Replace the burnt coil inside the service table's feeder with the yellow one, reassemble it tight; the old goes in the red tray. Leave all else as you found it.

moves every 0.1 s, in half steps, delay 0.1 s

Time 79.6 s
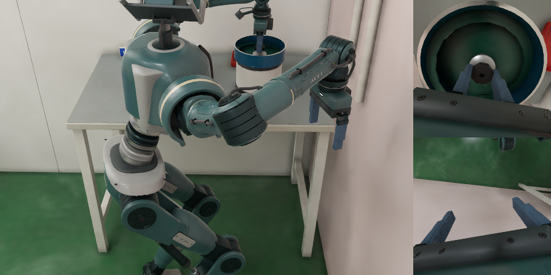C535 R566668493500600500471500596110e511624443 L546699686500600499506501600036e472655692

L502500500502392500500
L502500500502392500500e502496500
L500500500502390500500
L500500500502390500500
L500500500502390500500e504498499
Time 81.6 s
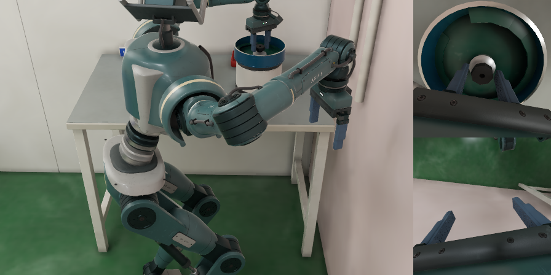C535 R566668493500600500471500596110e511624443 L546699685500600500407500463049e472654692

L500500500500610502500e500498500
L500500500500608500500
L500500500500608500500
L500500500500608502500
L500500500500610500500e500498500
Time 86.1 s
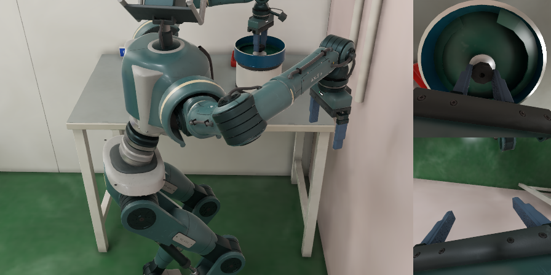C535 R566668493500600500471500596110e511625443 L546699686500600499439500421036e472654692

hold
L500500500500500500500
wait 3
L502500500502524500514
L502500500502550500500
L500500500500572502500
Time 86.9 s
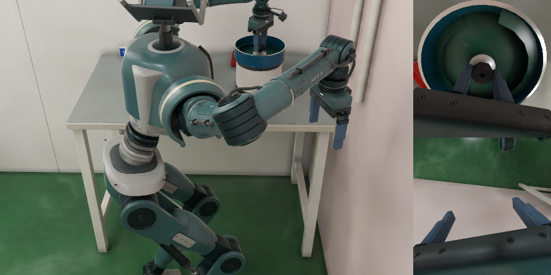C535 R566668493500600500471500596110e511625443 L546699686500600500435500424041e472654692

L498500500500586502500
L500500500500592500500
L500500500500594500500e500498500
L500500500500594500500
L500500500500594500500
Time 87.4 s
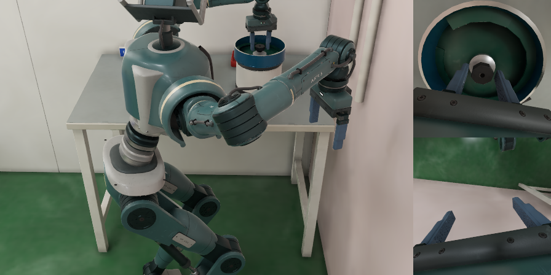C535 R566668493500600500471500596110e511625443 L546699686500600500400500494050e472655692

L498502500500594502500
L500500500500586502500e500498500
L500500500500554500500
hold
hold
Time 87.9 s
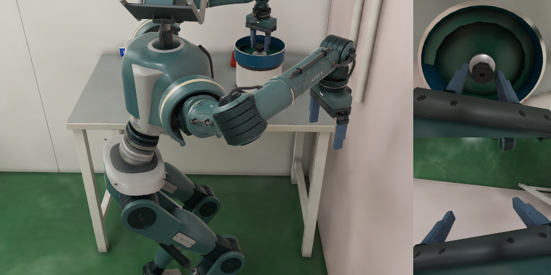C535 R566668493500600500471500596110e511624443 L546699686500600500424500565050e472655692

hold
L500500500500500500477
hold
hold
L500500500
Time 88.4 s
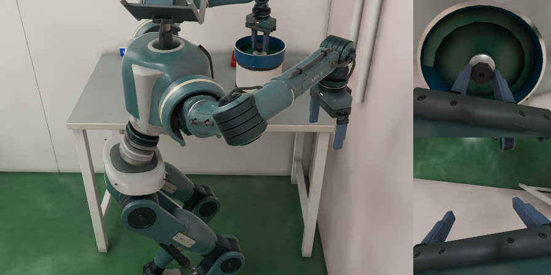C535 R566668493500600500471500596110e511624443 L546699685501600500424500565037e472655692

hold
hold
L500500500500480500500
L500500500500446500500
L500500500500424500500
L500500500500416500500e500492498
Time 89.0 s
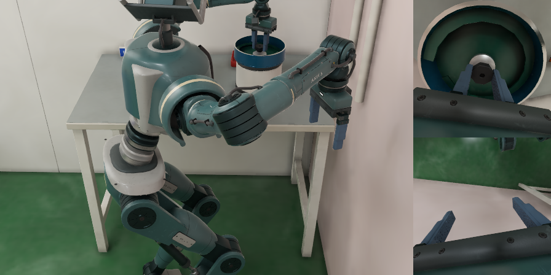C535 R566668493500600500471500596110e511624443 L546699685500600500413500550036e472655692

L500500500500416500500
L500500500500414500500
L500498500500410498500
L500494500500404498500
L500492500500420500500
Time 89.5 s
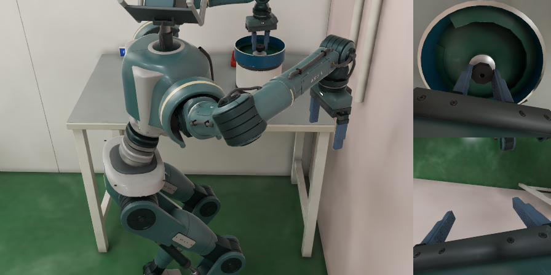C535 R566668493500600500471500596110e511625443 L546699685500600500404500471036e472654692

L498496500500460500500
hold
hold
hold
Re501492496 L500478500e502482500
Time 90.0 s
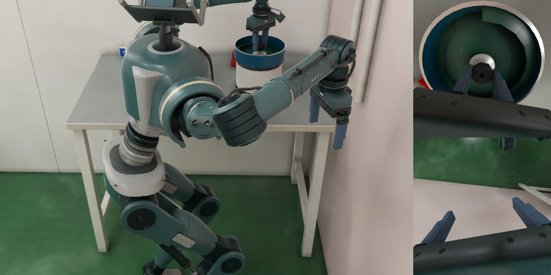C535 R566668493500600500471500596110e511625443 L546698685500600500421500438036e472654692

L500456498
L499446486500504500500
L496454468500508500500
L492472438500516500500
L489496412500522500500
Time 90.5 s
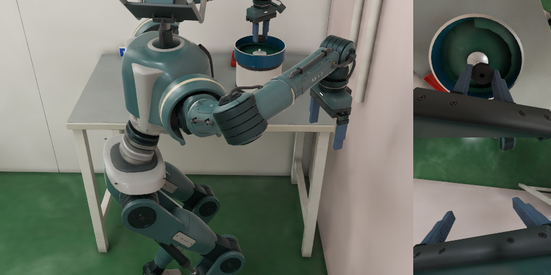C535 R566668493500600500471500596110e511624442 L545687680500600500418500442036e473650691

L487508401500526500500
L486510397498526500500e515492495
L485516399498526500500
L486526405498526500500
L489550419498526500500
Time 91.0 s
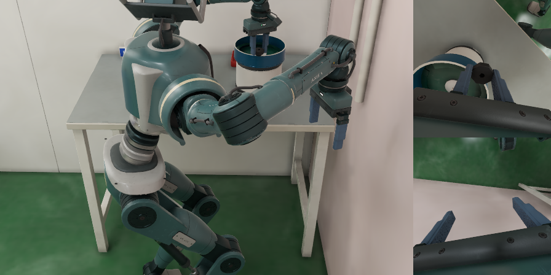C535 R566668493500600500471500596110e511624442 L542690653500600501407500464036e477649690

L491572432500526500500
L493582440500526500500
L491584443498526500500
L492588457498526500500e523528494
L495594474500526500500e516530497
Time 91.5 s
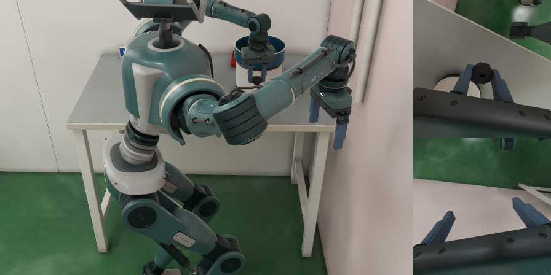C535 R566668493500600500471500596110e511624442 L539711635500600500401500488036e485655688

L498598488500526498500e513538495
L500596498500524500500e506538499
L500578500500518500500e504530499
L500560500500512500500e506524497
L500544500e506514497
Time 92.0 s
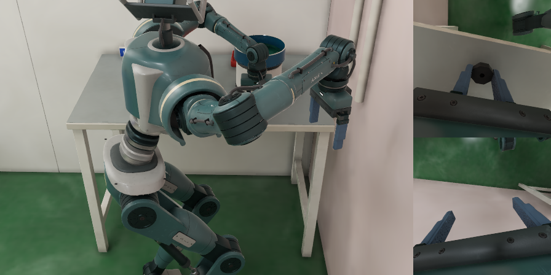C535 R566668493500600500471500596110e511624443 L539735633500600500400500509036e489664687

L500534500e504514497
L500518500
L500506500
hold
hold
L500500500
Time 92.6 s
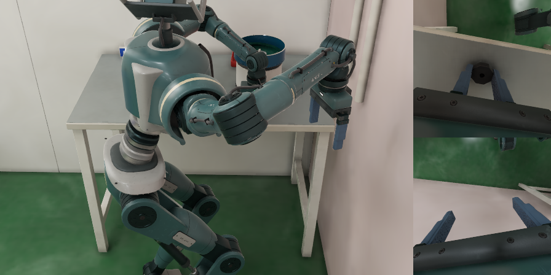C535 R566668493500600500471500596110e511624442 L539742633500600501401500510036e490667686

L500504500
L500508500
L500500500
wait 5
L500500500500500500514
hold
hold
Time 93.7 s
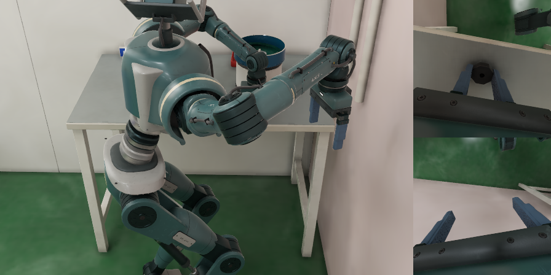C535 R566668493500600500471500596110e511624442 L539742633500600501401500510036e490667686

hold
L500498500
L500482500
L500460500
L500438500
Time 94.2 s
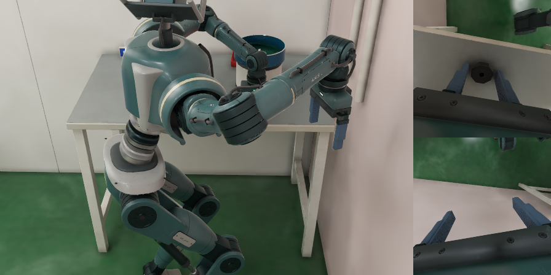C535 R566668493500600500471500596110e511624442 L539740633500600501401500510050e489667686

L500424502
L500408502
L503398504500502500482e491452504
L514398518500504500500
L525404534500506500500
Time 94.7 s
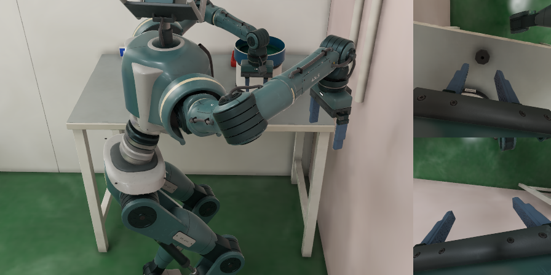C535 R566668493500600500471500596110e511624442 L539717634500600500401500511045e487657688

L533410547500506502500
L537416556500508502500
L545430567500510500500
L551448576500510500500
L559468584502510500500
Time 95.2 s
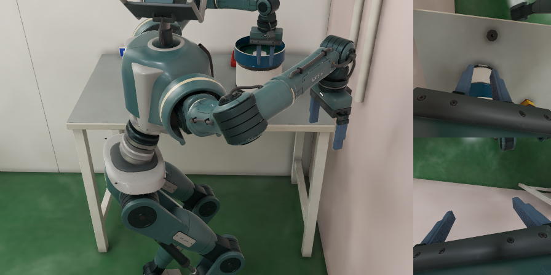C535 R566668493500600500471500596110e511624442 L548693647500600500402500518032e486649687

L560486590502510500500
L560496592502510500500e526494487
L560500590502508500500e532494484
L550502572502506500500e531494482
L536504552502506500500e526498485
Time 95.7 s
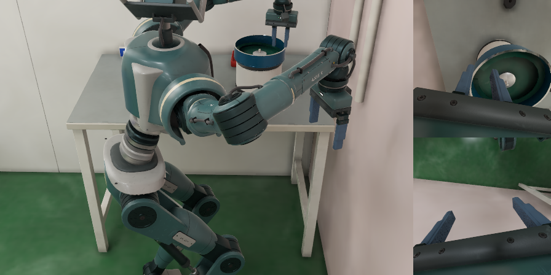C535 R566668493500600500471500596110e511624442 L564688671500600499404500527032e492648684

L520502529
hold
hold
hold
L502516500
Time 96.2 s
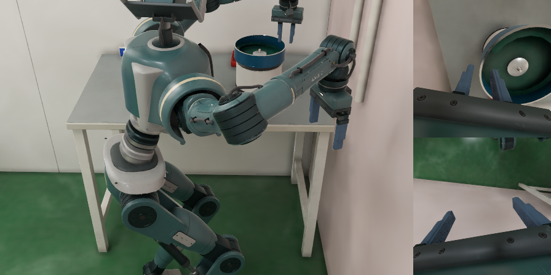C535 R566668493500600500471500596110e511624442 L569688678500600500404500530032e495648682

L502534500
L502542500
L500542500
L500538500
L500532500
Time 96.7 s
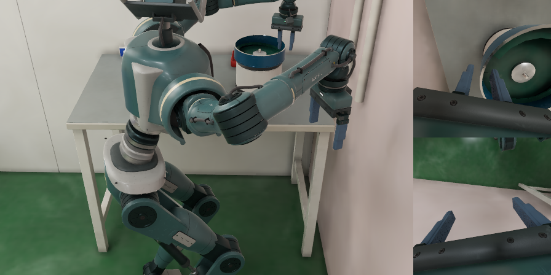C535 R566668493500600500471500596110e511624442 L570696678500600500404500530032e495651683

L500518500
hold
hold
L500500500500500500468
hold
hold
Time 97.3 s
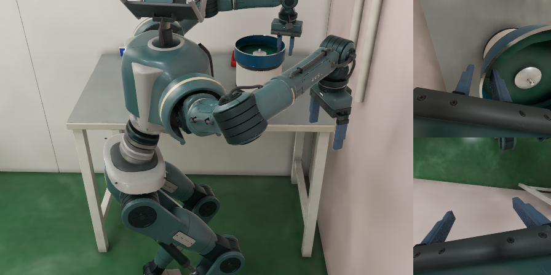C535 R566668493500600500471500596110e511624442 L570701678500600500404500529031e495653683

hold
hold
hold
hold
hold
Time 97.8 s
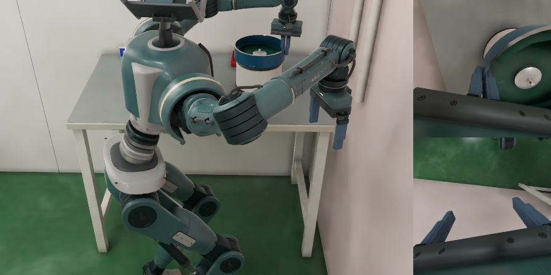C535 R566668493500600500471500596110e511624442 L570701678500600500404500529004e495653683

L500480500
L500458500
L496432499
L487420498
L453436501e469470510
L418464506
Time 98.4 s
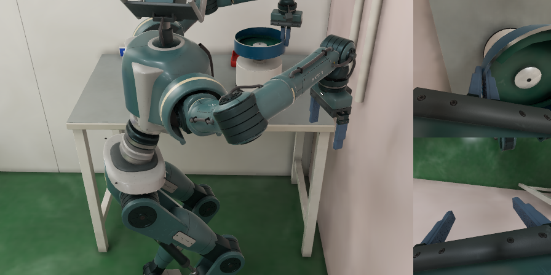C535 R566668493500600500471500596110e511624442 L569690678502600499404502530004e494649683

L398486509
L394498508
L393508506
L395516506
L399528505
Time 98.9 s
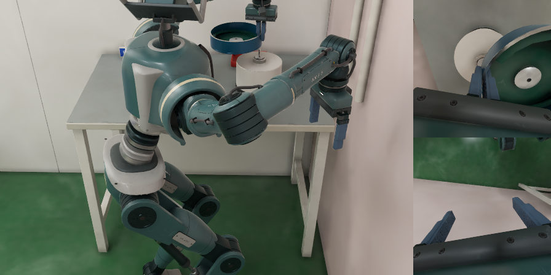C535 R566668493500600500471500596110e511624443 L543687680503600500404503529004e470651692

L401538505
L403544504
L403546506
L407544505
L407544505
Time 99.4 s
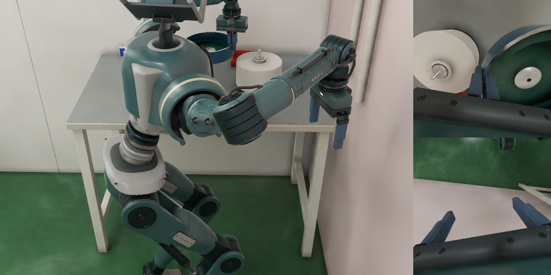C535 R566668493500600500471500596110e511624442 L517699682503600500405503530004e442659693

L407544505
L407542505e411520462
L407542505e418520457
L407544505e417516449
L407544505e424510443
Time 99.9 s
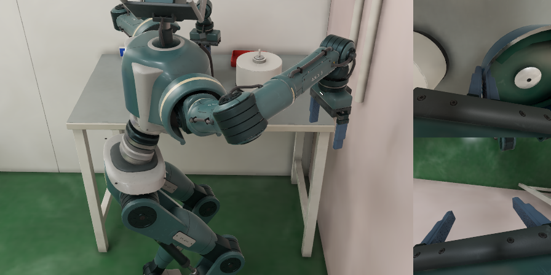C535 R566668493500600500471500596110e511624442 L492713683503600500405503530004e415665682

L407542505e429504438
L407542505e434502433
L411544505e443500434
L435544502e469498457
L462544501
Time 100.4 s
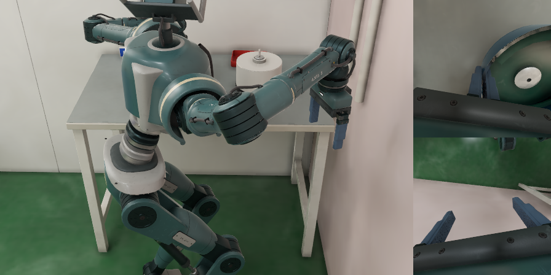C535 R566668493500600500471500596110e511624442 L467727685504600500405503530004e394668662

L484540501
L494530501
L498514500
hold
L500496500501502504500
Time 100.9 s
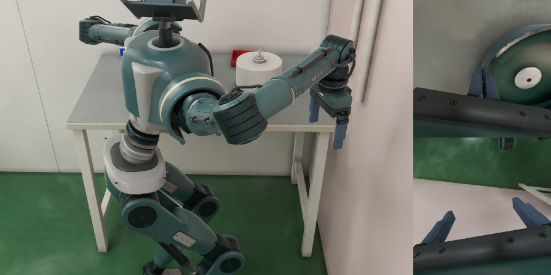C535 R566668493500600500471500596110e511623442 L462738685501600500404501529004e392667660

hold
hold
L500500500500500502514
hold
hold
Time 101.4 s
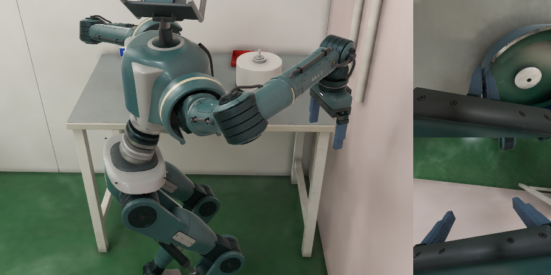C535 R566668493500600500471500596110e511623442 L462738685501600500404501530007e392667660

hold
L500496500
L500476500
L502454500500500500540e495502493
L510442498500502500540e502502502
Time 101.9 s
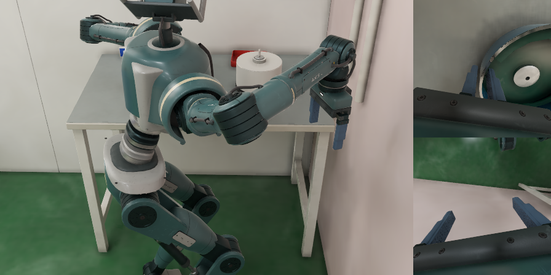C535 R566668493500600500471500596110e511624442 L462736685500600500405500530018e392667660

L524440499500506500540e516500519
L551446500500514502540e536496548
L578454501500520500538e563498572
L592456501500522500500
L596456500500524500500
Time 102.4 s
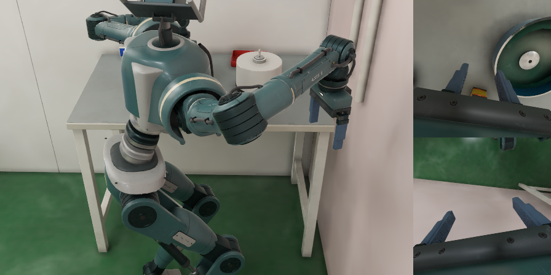C535 R566668493500600500471500596110e511623442 L473720685500600500408500539056e399667669

L598454500500526500500
L598454500500524500500
L596454500500524500500
L596454500500524498500
L596456500500524498500
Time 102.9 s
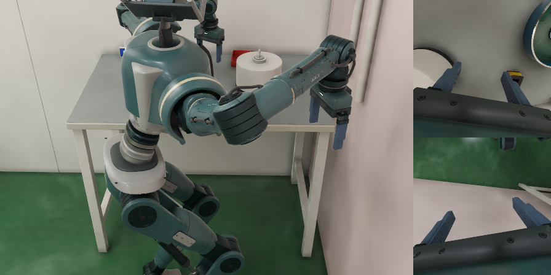C535 R566668493500600500471500596110e511623442 L500707685500600500420499559076e425662688

L598456502500524500500
L600460501500526500500
L600466501500526500500
L602478501500524500500e600474499
L600492499500524500500e599480493
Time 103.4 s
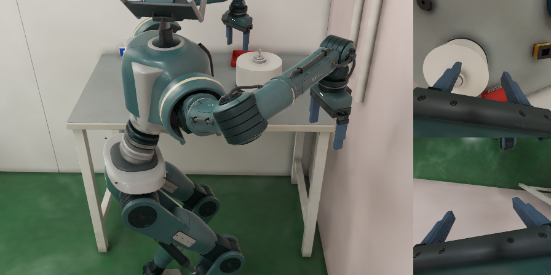C535 R566668493500600500471500596110e511623442 L527695685500600500436500577076e454657694

L582496501502520498500e573486490
L557504499502514498500
L529502501
L508500500
L500500502
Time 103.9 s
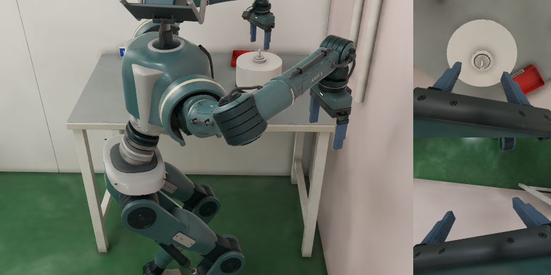C535 R566668493500600500471500596110e511624443 L546694685500600500449500586076e472653692

hold
L500504500
L498522500
L498542500
L500554502
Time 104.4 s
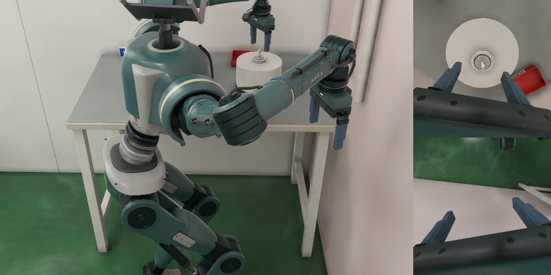C535 R566668493500600500471500596110e511624443 L546698685500600500449500586076e472654692

L500556502
L500548500
L498538500
L498522500
hold
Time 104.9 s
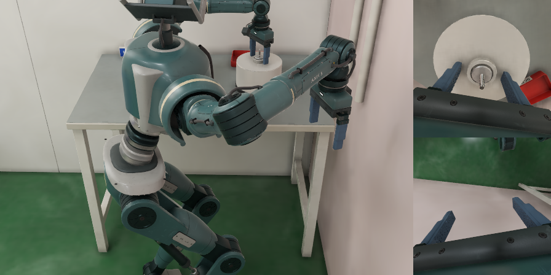C535 R566668493500600500471500596110e511624443 L546710686500600500449500586076e471658693

hold
L500500500500500500467
hold
hold
hold
